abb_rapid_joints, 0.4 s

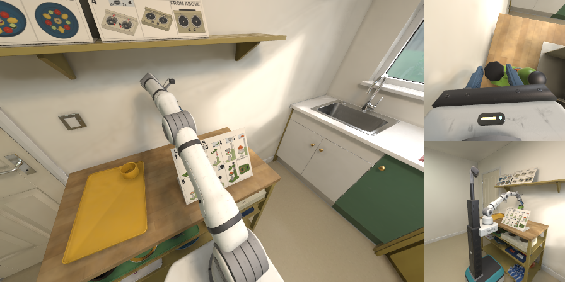R joints -4 54 34 -34 82 77, 816 -72 319, 19 -54 -82, -95 -32 -1, 52. Torso joints 564. Base. Camera 0 111 726, 69 -35 -63, -46 -89 0
MoveAbsJ [-3.9,54.3,34.5,-33.9,82.4,77.4], vmax, fine, tool0;
g_MoveTo 51.7;
Set_torso [563.8];
Set_base [0.0,0.0,0.0];

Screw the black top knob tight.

MoveAbsJ [-3.4,48.8,44.8,-32.9,73.7,73.2], vmax, fine, tool0;
g_MoveTo 52.4;
